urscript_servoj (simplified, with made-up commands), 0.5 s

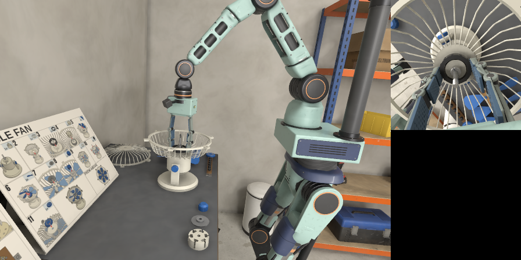R joints -9 32 2 109 -2 39 -62, 488 88 155, 0 0 -100, 96 -27 0, 56. Torso joints 427. Base. Camera 369 941 449, 7 -96 -26, -99 -10 7
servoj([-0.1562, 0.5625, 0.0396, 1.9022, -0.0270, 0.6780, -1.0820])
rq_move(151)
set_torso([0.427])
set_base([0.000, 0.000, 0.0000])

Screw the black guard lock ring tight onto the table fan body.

servoj([-0.3858, 0.5812, -0.2452, 1.8908, 0.2116, 0.7033, -0.1738])
rq_move(168)
